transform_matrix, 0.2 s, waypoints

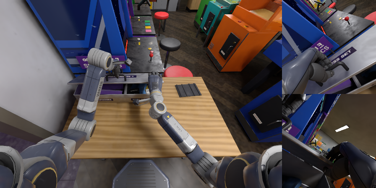R 591 -60 170, 81 0 -59, 59 1 81, 22, tips 15 29 124, 21 67 126, 4 66 125, -13 67 122, -28 69 109. L 589 138 207, 8 0 -100, -100 0 -8, 4, tips 15 -38 125, 21 -57 125, 4 -57 126, -12 -58 122, -28 -53 109. Base. Head 0 52. Camera 110 0 643, 61 0 -79, 0 -100 0
right matrix: -0.007 0.587 0.809 0.591 1.000 0.005 0.004 -0.060 -0.001 0.809 -0.587 0.170; gripper: 0.022; thumb: 0.015 0.029 0.124; index: 0.021 0.067 0.126; middle: 0.004 0.066 0.125; ring: -0.013 0.067 0.122; little: -0.028 0.069 0.109
left matrix: 0.003 -0.997 0.080 0.589 -1.000 -0.003 0.000 0.138 0.000 -0.080 -0.997 0.207; gripper: 0.004; thumb: 0.015 -0.038 0.125; index: 0.021 -0.057 0.125; middle: 0.004 -0.057 0.126; ring: -0.012 -0.058 0.122; little: -0.028 -0.053 0.109
base: 0.000 0.000 0.000
head: -0.001 0.908

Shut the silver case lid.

right matrix: -0.006 0.588 0.809 0.577 1.000 0.005 0.003 -0.060 -0.002 0.809 -0.588 0.172; gripper: 0.020; thumb: 0.015 0.031 0.124; ring: -0.012 0.067 0.122
left matrix: 0.008 -0.997 0.082 0.588 -1.000 -0.008 0.000 0.138 0.001 -0.082 -0.997 0.208; gripper: 0.000; thumb: 0.017 -0.060 0.116; index: 0.020 -0.047 0.122; middle: 0.005 -0.049 0.123; ring: -0.012 -0.055 0.121; little: -0.028 -0.052 0.109
